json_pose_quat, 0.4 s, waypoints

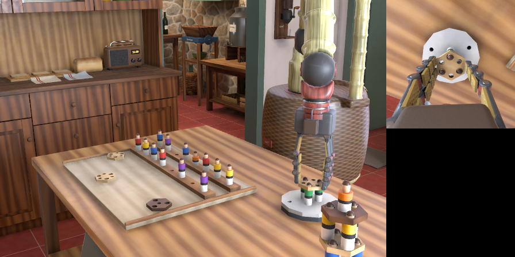R 356 539 87, 0 0 -100, 69 -72 0, 57. Base. Camera 981 1478 537, -30 -91 -28, -95 32 -2
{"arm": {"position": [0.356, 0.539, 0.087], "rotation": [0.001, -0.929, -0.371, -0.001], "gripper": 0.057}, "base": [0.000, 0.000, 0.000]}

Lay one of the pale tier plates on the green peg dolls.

{"arm": {"position": [0.356, 0.539, 0.086], "gripper": 0.068}}
